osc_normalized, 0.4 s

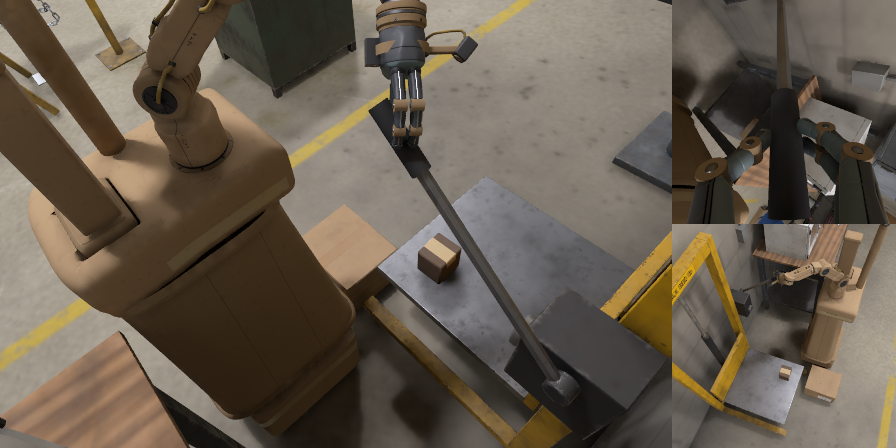R 204 -377 1216, -51 -51 -69, -35 -62 71, 20, tips 0 -16 121, 10 17 122, -10 18 123. Camera -92 -675 1619, 30 51 -80, 76 -64 -12

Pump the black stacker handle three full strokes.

[0.000, 0.056, -0.069, -0.051, 0.002, 0.001, 0.91, 0.000, 0.000, 0.000, 0.000, 0.000, 0.000, 0.000, 0.000, 0.000]
